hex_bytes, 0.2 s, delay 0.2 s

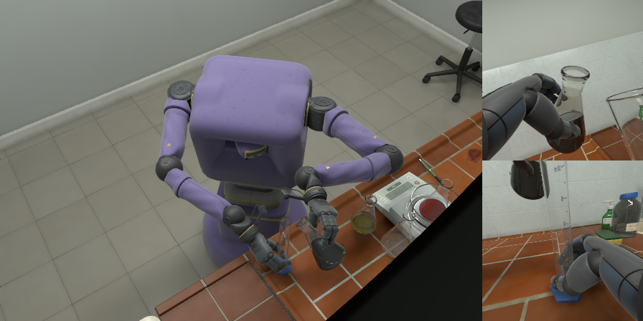R 99 1253 689, 77 63 -9, 7 -21 -97, 21, tips 17 22 105, 26 59 106, 7 59 106. L 182 1049 632, -3 52 -85, -40 78 49, 48, tips 18 -5 106, 26 -69 106, 7 -69 106. Camera 1291, -2 75 66, 100 3 0

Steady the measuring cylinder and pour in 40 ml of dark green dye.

800800800800800800ED58008127FA8007F47FA8007F47FE87B7D87EB8718319B2988800800800800800800800800800
